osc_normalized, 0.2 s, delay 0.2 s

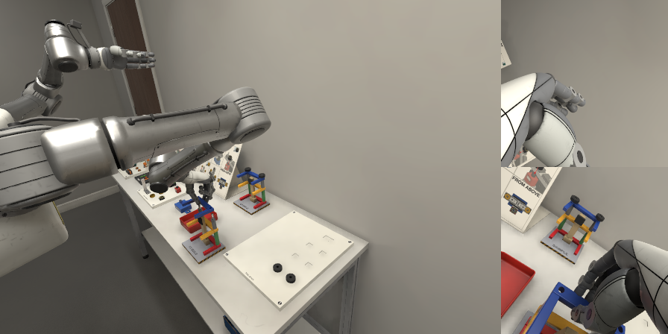R 543 -49 190, 1 4 -100, 96 -27 0, 12, tips 16 37 134, 24 65 135, 5 64 135, -11 46 60. L 582 135 694, 66 -75 -11, -74 -67 12, 104, tips 9 10 133, 25 -112 135, 7 -113 135, -11 -113 131. Base. Camera 8 -705 684, 72 55 -42, 57 -81 -9

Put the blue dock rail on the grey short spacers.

[0.000, 0.000, 0.000, 0.000, 0.000, 0.000, 1.00, 0.000, -0.006, 0.000, 0.000, 0.000, 0.000, 0.000, 0.000, 0.000, 0.000, 0.000, 0.000, -0.001, -0.002, 0.000, 0.000, 0.000, 0.000, -1.00, 0.000, 0.000, 0.000, 0.000, 0.000, 0.000, 0.000, 0.000, 0.000, 0.000, 0.000, 0.000, 0.000, 0.000, 0.000]
